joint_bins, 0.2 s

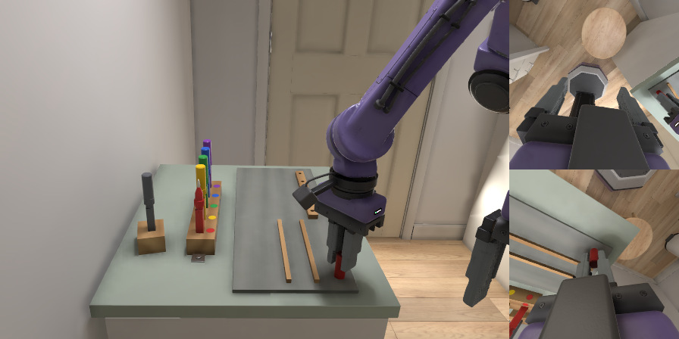R joints 147 -15 -12 124 48 -36 147, 414 -276 45, 0 0 -100, -9 100 0, 17. L joints 142 -4 40 91 -5 -69 67, 475 -7 165, 0 0 -100, 0 -100 0, 94. Torso joints 693. Camera 834 57 421, -54 -74 -40, -82 58 3

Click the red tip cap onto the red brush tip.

128 128 128 128 128 128 128 0 128 128 128 128 128 128 128 255 128
